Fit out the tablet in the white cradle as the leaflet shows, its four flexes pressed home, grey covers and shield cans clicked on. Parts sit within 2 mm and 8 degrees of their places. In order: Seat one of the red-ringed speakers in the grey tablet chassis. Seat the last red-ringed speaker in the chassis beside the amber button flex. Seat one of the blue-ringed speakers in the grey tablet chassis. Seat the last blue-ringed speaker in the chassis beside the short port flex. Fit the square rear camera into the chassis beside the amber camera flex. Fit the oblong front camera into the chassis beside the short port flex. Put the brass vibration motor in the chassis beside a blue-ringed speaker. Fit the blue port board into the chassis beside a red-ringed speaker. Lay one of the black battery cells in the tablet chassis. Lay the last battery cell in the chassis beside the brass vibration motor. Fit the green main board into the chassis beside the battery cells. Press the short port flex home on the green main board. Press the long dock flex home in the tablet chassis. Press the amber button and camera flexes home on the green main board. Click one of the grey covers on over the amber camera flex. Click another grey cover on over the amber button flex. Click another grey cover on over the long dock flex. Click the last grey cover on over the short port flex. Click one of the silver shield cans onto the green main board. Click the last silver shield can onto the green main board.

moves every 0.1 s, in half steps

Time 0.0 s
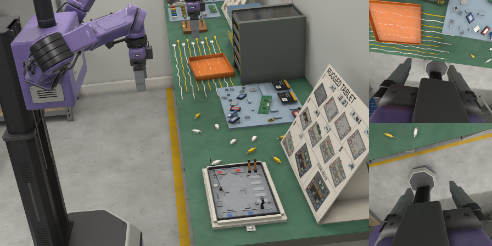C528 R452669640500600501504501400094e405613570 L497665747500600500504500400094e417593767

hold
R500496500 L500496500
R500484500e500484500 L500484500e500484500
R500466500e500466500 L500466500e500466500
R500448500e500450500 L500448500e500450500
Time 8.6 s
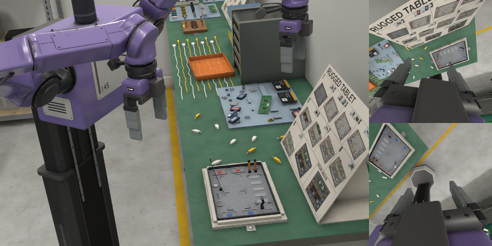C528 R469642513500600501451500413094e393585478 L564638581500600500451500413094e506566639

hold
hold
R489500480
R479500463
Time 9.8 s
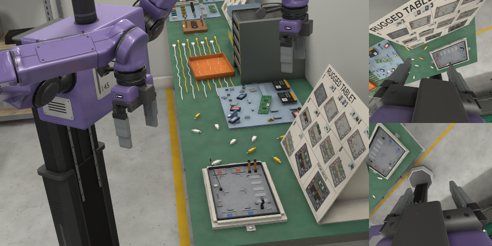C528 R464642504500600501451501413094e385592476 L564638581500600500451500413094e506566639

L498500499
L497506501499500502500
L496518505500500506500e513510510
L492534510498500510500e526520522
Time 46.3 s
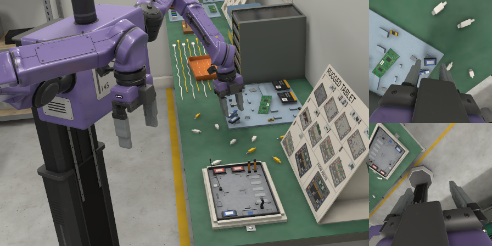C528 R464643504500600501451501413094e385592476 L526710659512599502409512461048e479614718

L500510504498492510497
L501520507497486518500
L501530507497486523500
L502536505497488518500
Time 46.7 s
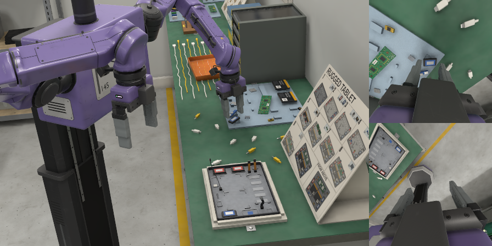C528 R464642504500600501451501413094e385592476 L527714660503600501411503455045e482615718

L501534503
L501528503
L499516502
hold
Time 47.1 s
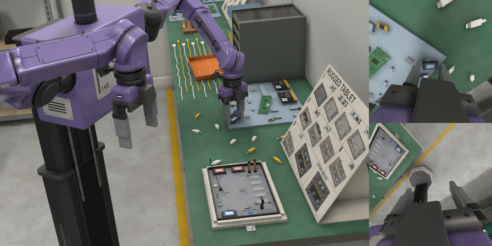C528 R464642504500600501451501413094e385592476 L527718660500600500412500453045e485617717

hold
hold
L500500500500500500488
hold
hold
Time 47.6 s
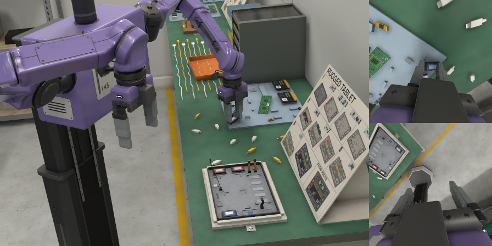C528 R464643504500600501451501413094e385592476 L527718660500600500412500453033e485617716

hold
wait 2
L500500500500500500513
L500498500
L500484500
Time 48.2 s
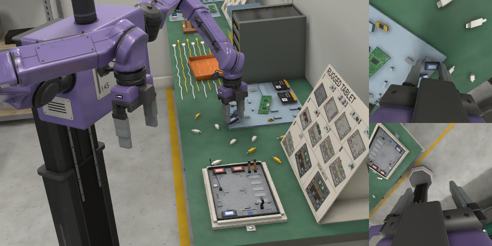C528 R464643504500600501451501413094e385592476 L527718660500600500412500453046e485617716

L500466500
L500448500
L498442499
L498458499
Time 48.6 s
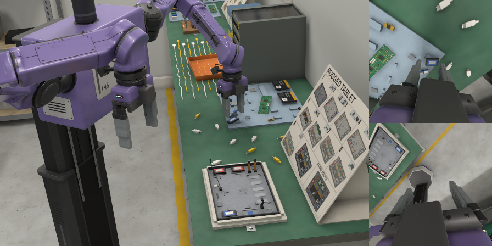C528 R464643504500600501451500413094e385592476 L527711660500600500412500453046e481615718

L500482500500500500503
hold
L502504501
hold
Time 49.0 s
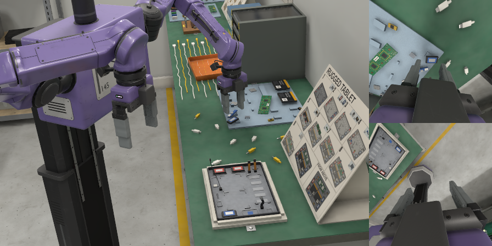C528 R464643504500600501451500413094e385592476 L527709660500600500412500453049e480615718

hold
hold
hold
hold
L498512499501498487492
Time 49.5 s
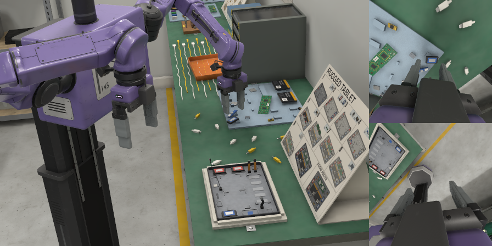C528 R464642504500600501451501413094e385592476 L527709660501600500412500453049e480615718

L496526498500496474500
L495540496499494467500
L497544497498496469500
L500540496498498480500
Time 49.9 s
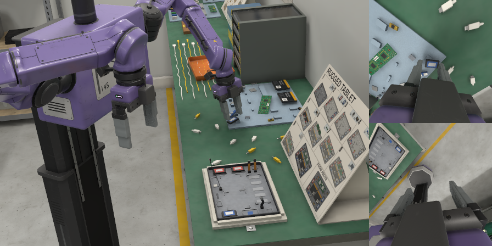C528 R464642504500600501451501413094e385592476 L526715660517599500414515451041e479615718

L502532496
L503520499
hold
hold
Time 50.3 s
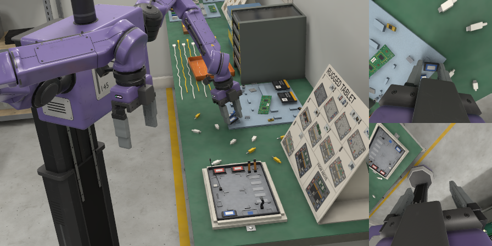C528 R464642504500600501451501413094e385592476 L526718659520598500415517451041e480616718

L502506501498500499492
hold
hold
hold
hold
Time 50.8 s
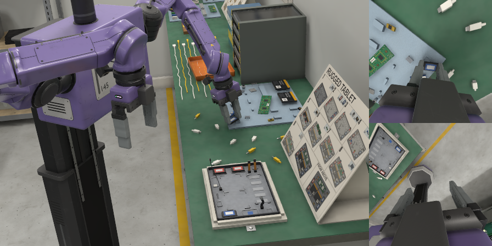C528 R464643504500600501451501413094e385592476 L526718659520598499415517451034e480615718

hold
L502504501500500500511
L500498500
L496486500
L494464500
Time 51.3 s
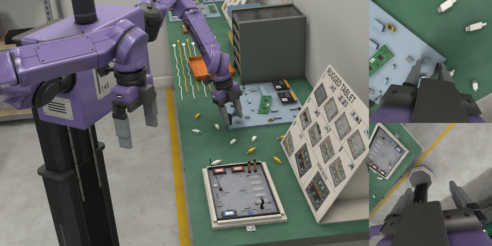C528 R464643504500600500451500413094e385592476 L526718659520598499414516451045e479615718

L487446499501500498500
L486442498503498497500e465476507
L489462500504498495503
L494488500507498494500
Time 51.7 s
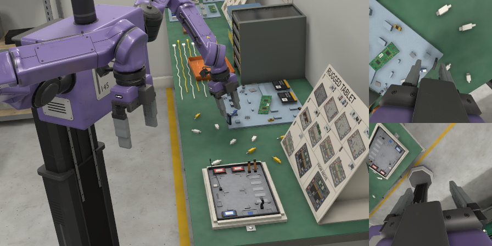C528 R464642504500600501451501413094e385592476 L524709659521598500415518450048e474612719

hold
L501506498503498497500
hold
hold
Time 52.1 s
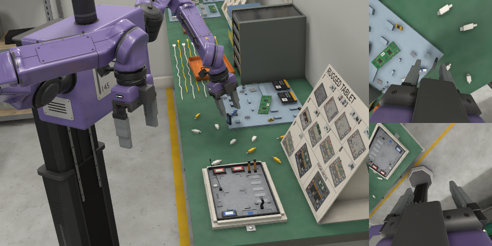C528 R464642504500600500451500413094e385592476 L524710659523597502416521450048e475612719

hold
hold
hold
L498494499497490507500
L494490498494476515500
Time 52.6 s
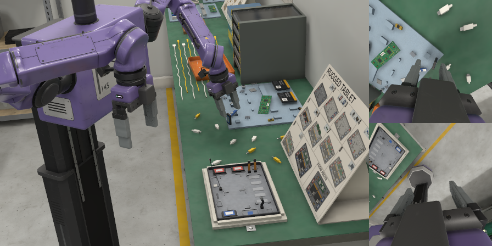C528 R464642504500600501451500413094e385592476 L524710659522597502416521449048e475612719

L491486496490444520500
L488484493484414522500
L486488492485390520500
L488490493486380518500
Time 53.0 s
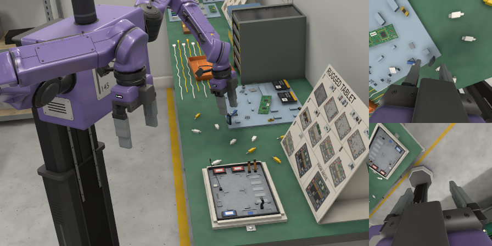C528 R464642504500600501451501413094e385592476 L522707658511599502442507419048e475613719

L488494493490374513500
L490496494491374511489
L490498494494386508500e510496498
L492498494495402507500
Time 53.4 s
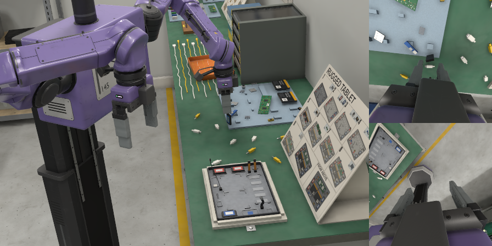C528 R464642504500600501451501413094e385592476 L521707657503600501500501400037e477614719

L493498497498428506500
L494498498498448504500
L498500499499470502500
L500500500499484502500
